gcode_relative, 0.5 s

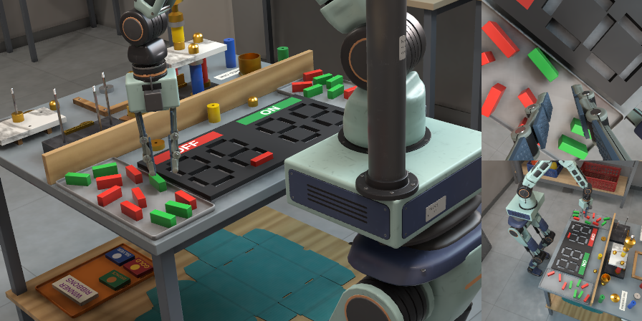R 466 139 78, 0 0 -100, -59 -81 0, 30. Base. Camera -713 952 750, 68 -59 -43, -68 -73 -8

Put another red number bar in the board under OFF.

G91 G1 X15.0 Y47.7 Z-11.6 A0.1 B-0.1 C13.0 S30.4
